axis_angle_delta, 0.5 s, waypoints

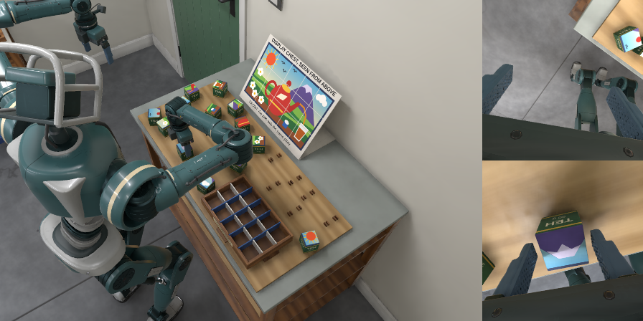R 397 -29 865, 0 -1 -100, -43 -90 1, 63. L 414 358 1104, 0 0 -100, 0 -100 0, 110. Base. Camera -205 -731 2011, 48 35 -81, 59 -81 0

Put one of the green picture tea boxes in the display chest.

right position: 0.0 -0.1 0.2; rotation: -0.11 -0.13 0.99 0.3; gripper: 4.3
left position: 0.0 0.0 0.0
base: 0.0 0.0 0.0
